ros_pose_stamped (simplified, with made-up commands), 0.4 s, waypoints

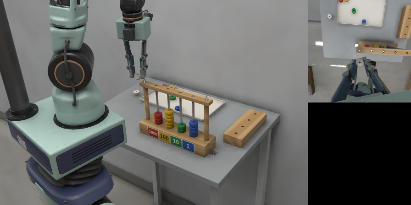R 323 118 254, 0 1 -100, 50 -87 -1, 26. Base. Camera -379 -819 781, 55 68 -49, 75 -66 -7
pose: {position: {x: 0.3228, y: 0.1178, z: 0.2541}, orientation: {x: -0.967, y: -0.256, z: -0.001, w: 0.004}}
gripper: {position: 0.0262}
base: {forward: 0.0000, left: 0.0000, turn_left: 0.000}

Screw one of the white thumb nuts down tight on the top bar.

pose: {position: {x: 0.3266, y: 0.1075, z: 0.2471}, orientation: {x: -0.963, y: -0.269, z: -0.001, w: 0.000}}
gripper: {position: 0.0152}
base: {forward: 0.0000, left: -0.0002, turn_left: 0.000}
